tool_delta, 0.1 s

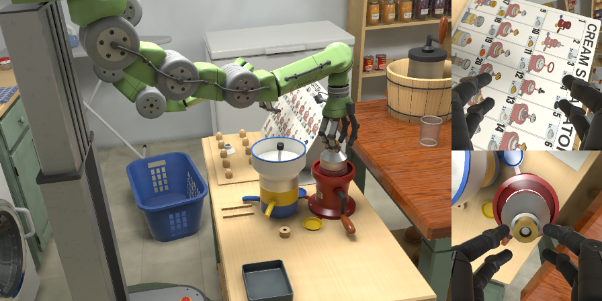R 291 625 1211, 4 100 -5, 81 0 59, 41, tips 19 -29 146, 18 28 146, -18 28 147, -18 -28 147. L 158 614 1598, 57 59 58, 46 -81 37, 88, tips 18 52 146, 18 -52 147, -18 -52 147, -18 52 147. Base. Camera 856, -3 46 89, 100 7 0

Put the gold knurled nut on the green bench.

R502493501504500552492t500503500i500498500m500498500r500502500 L468471464532498457501i500500500m500500500r500500500 B500500500
